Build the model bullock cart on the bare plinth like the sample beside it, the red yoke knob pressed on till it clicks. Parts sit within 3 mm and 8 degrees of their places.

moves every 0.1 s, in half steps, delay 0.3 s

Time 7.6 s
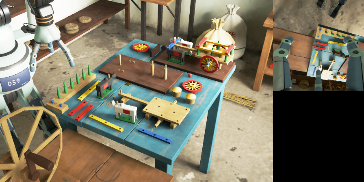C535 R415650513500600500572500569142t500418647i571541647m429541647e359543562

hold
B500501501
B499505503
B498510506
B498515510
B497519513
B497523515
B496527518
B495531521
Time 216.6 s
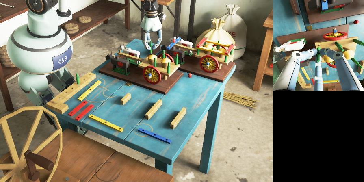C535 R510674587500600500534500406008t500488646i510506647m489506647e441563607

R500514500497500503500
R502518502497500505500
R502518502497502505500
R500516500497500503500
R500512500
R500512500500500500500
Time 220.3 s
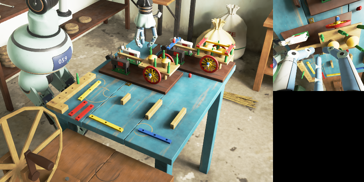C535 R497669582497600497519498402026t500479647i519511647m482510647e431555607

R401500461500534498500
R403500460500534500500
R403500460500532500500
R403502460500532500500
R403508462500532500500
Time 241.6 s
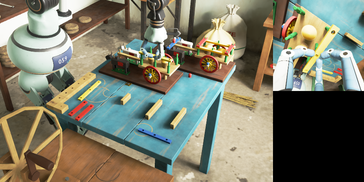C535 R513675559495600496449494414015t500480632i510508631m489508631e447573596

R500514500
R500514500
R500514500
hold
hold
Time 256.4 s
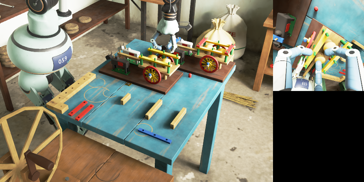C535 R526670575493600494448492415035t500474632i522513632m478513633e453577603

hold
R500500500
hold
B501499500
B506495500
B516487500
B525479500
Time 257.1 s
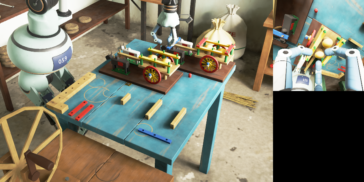C535 R526665575493600494448492415035t500474632i522513632m478513633e452575603

B531475500
B532474500
B527477500
B519484500
hold
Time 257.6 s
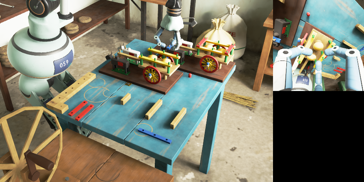C535 R532665561493600494448492415035t500474632i522513632m478513633e458575588

hold
hold
hold
hold
hold
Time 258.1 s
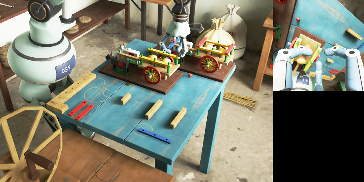C535 R535665554493600494448492415035t500474632i522513632m478513633e460575582

hold
R496500491500488500500
R493500477502476502500
R490500465504462501500
R488500454504448501500
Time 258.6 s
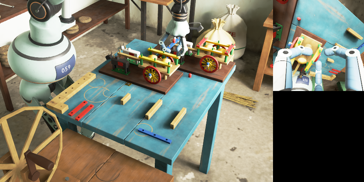C535 R534665554493600494449492414035t500474632i522513632m478513633e460575582

R486500448504440501500
R486500446504438501500
R485500444502436502500
R483500444502436502500
R483500444505436503500
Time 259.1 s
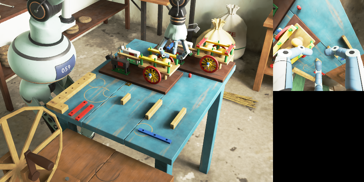C535 R531665542494600495490495401035t500474632i522513632m478513633e458576576

R485500444505438503500
R485500444502436502500
R484500446502438500500
R484500446502436502500
R484500446502436502500
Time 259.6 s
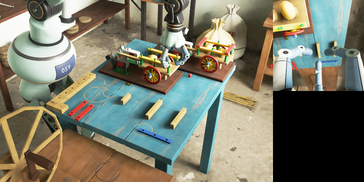C535 R527665527495600497548499412035t500474632i522513632m478513633e457578569

R485500444502436502500
R483500444502436502500
R483500444502436500500
R485502444502436500500
R485506444502436502500
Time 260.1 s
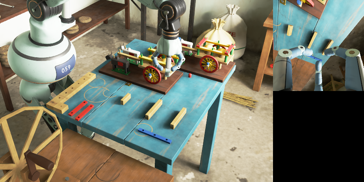C535 R523665512496600497589502454035t500474632i522513632m478513633e456582562

R486512446502438502500
R483522444502436500500
R484530446502436500500
R484542446502436500500
R486554446500438500500
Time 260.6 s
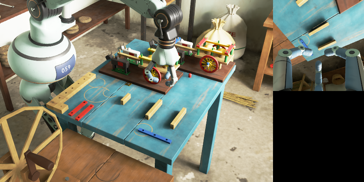C535 R519667497498600498599502513035t500474632i522513632m478513633e455591553

R486572446500438498500
R484584448502440498500
R487582452502444500500
R488570458500452500500
R492548473498468498500
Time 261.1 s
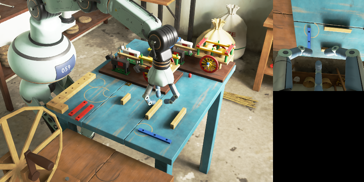C535 R514682483499600500575501566035t500474632i522513632m478513633e455608543

R497526486498484498500
R499510494
R501506496500498500500
hold
hold
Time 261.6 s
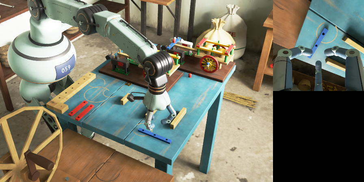C535 R512695475500600500551500586035t500474632i522513632m478513633e454622539

hold
hold
hold
R498500502
hold
hold
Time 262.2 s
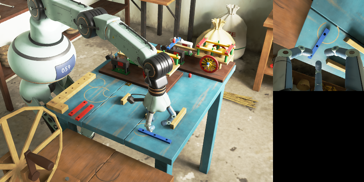C535 R512696474500600500550500586035t500474632i522513632m478513633e454624539

hold
R500516500
R500532500
R500542500
R498540500500502500500
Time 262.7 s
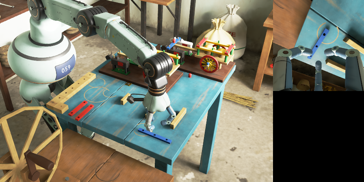C535 R512697475500600500550500586035t500474632i522513632m478513633e454623539

R498534500
R500526500
R500524500
R500522500
R500514500
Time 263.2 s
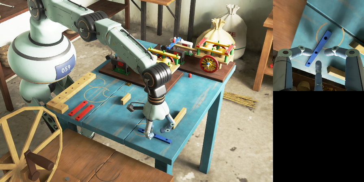C535 R512706475500600500551500586035t500474632i522513632m478513633e454629538

hold
hold
Rt500506500i496498500m504498500
hold
Rm504498500
Rt500503500i496498500m504498500
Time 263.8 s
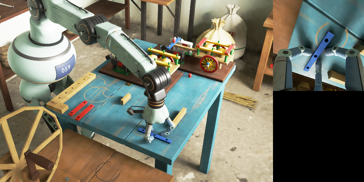C535 R512709475500600500551500586035t500474632i522513632m478513632e454631538

Rm504498500
Rt500503500i496498500m504498500
Rt500498500i496498500m504497500
Ri496497500m499500500
Ri496497500
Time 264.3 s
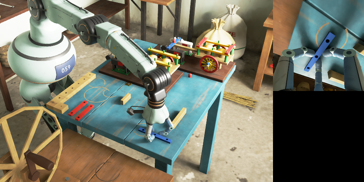C535 R512709475500600500551500586022t500481632i517510632m484510632e454631538

Ri496497500
Rt500501500i500499500m501499500
Rt500504499i499499498m504497498
Rt500506497i496497496m507496496
hold
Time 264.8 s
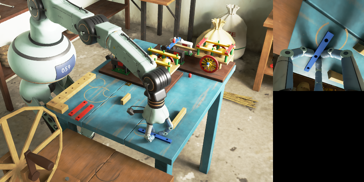C535 R512709475500600500551500586019t500478632i512507632m484509632e454631538

Rt500505498i496496497m504497498
Ri497496498
Rm501497500
Ri498495498
hold
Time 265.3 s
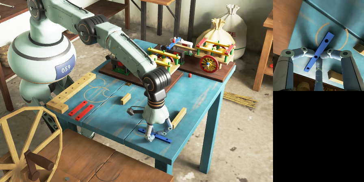C535 R512709475500600500551500586014t500480632i510508631m489508631e454631538

R500492502
R499478504500502500500
R494460520500508500500
R487444542500516500500
R481432560500522500500t500505497i498495498m500496499
R478430568502524500500
R476430575502526502500
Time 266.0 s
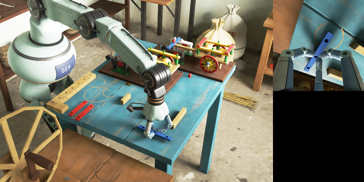C535 R511703478500600500555500584014t500480632i510507631m489508631e454613541

R473436582502530502500
R473446588500532502500i499494498
R470458595500534502500t500505498i497497497m503497497
R469474597502536502500
R469486599502538502500
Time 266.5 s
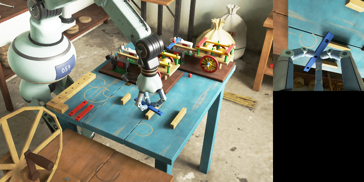C535 R505685498501600499574500567014t500480632i510507631m489507631e449581555

R469496599502536502500
R469500601502536502500
R469500599502536500500
R469500601502538500500
R469500599502538502500
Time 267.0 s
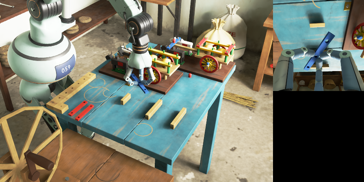C535 R496680524500600499592500539013t500481632i509508631m490508630e442564570

R469500599502536502500
R469500601502538502500
R469500601502538500500
R467500602502538500500
R469500599502536500500
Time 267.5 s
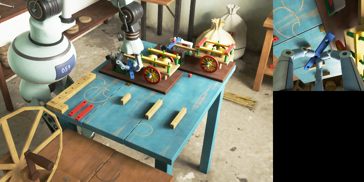C535 R488680552500600499600500505013t500481632i509508631m490508630e435554582

R471500599500536502500
R469500601502538502500
R472500592502536500500
R473500580502530500500
R481500562502522502500
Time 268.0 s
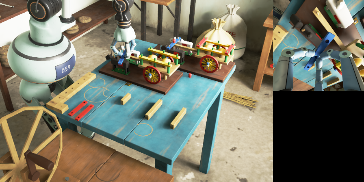C535 R480680579500600499595500470013t500481632i509508631m490508630e428548593

R489500535502514502500
R495500515
R499500506
R500500502500502500500
hold
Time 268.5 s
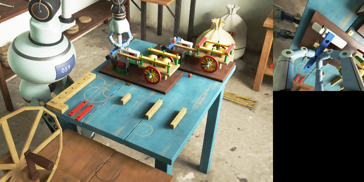C535 R474680596500600499587500450013t500481632i509508631m490508630e425546597

hold
hold
R502506502495500497500
R505510505491500496500
R506512507489500496500
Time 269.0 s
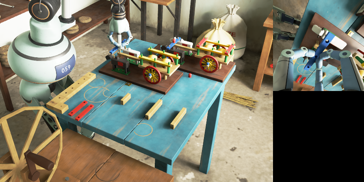C535 R474680596500600500586500450013t500481632i509508631m490508630e425546597

R503510505491502496500
R503510503495502495500
R502508502
R500506500
R498504498
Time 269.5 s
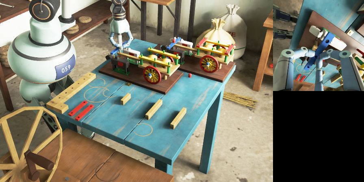C535 R475683597503600492586493449013t500481632i509508631m490508630e428547598

R497502497
hold
R498502498
R498506498
R500510498
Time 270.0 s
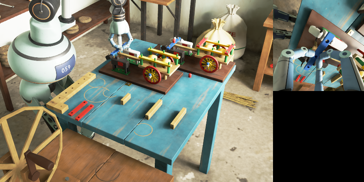C535 R475684597504600492586492449013t500481632i509508631m490508630e428547598

R500514498
R500514500
R500514500
hold
hold
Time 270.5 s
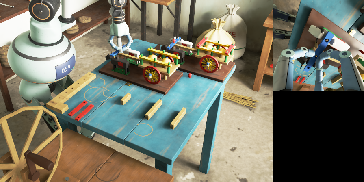C535 R475687596504600492586493449012t500481632i508508630m490508630e431548598

hold
Rt500502499i499498499m501498499
Rt500500499i501500500m499500500
Rt500498500i502501500m498501500
Rt500496500i504502500m496502500
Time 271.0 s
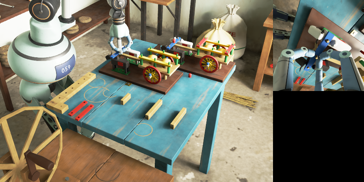C535 R475688596504600492586492449012t500481632i508508630m491508630e432549598

Rt500491501i512506501m490505501
Rt500495501i512505502m490504502
Rt500498500i509503502m492503502
Ri505501501
Rm497501501
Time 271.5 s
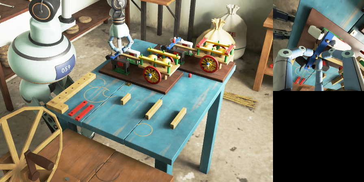C535 R475688596504600492586492449030t500473633i517512631m483512631e432549598

hold
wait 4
R500498500
R500496500
R500488500
R500472500
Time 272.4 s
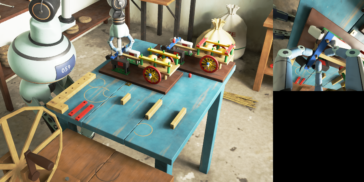C535 R475688596504600492586492449036t500474632i522513632m478513633e432549598

R493466489
R484470467
R472482441502500502500
R462492420
R457498409500500502500
